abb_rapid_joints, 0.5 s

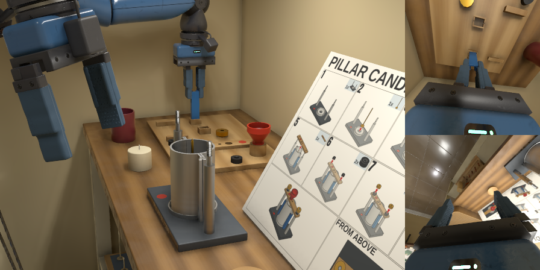R joints 23 -14 139 0 -110 7, 342 -326 1082, 23 -10 -97, 49 87 3, 94. L joints 20 24 68 0 -92 78, 546 389 941, 0 0 -100, -99 -15 0, 19. Torso joints 845. Base. Camera 395 -861 1254, 13 94 -32, 99 -14 0
T_ROB_R: MoveAbsJ [23.0,-14.1,138.8,0.1,-110.4,6.7], vmax, fine, tool0;
T_ROB_R: g_MoveTo 94.0;
T_ROB_L: MoveAbsJ [20.5,23.6,68.3,0.1,-92.0,78.4], vmax, fine, tool0;
T_ROB_L: g_MoveTo 18.9;
Set_torso [845.0];
Set_base [0.0,0.0,0.0];

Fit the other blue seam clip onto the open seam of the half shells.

T_ROB_R: MoveAbsJ [23.1,-14.2,138.9,0.1,-110.4,6.6], vmax, fine, tool0;
T_ROB_L: MoveAbsJ [20.1,22.6,74.3,0.1,-96.5,77.2], vmax, fine, tool0;
T_ROB_L: g_MoveTo 0.0;
Set_base [0.0,-0.1,0.0];
